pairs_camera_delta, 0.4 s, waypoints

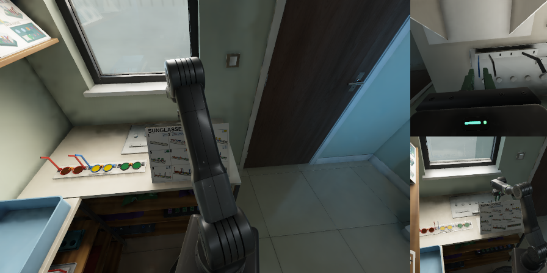R -95 -62 970, 1 76 65, -99 7 -7, 20. Base. Head 12 42. Camera 781, 0 -74 -67

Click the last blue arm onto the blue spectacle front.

position x=+1 y=+68 z=+58 rotation rx=-0.5 ry=+0.1 rz=+0.4 | base forward=+0 left=+0 turn_left=+0.0
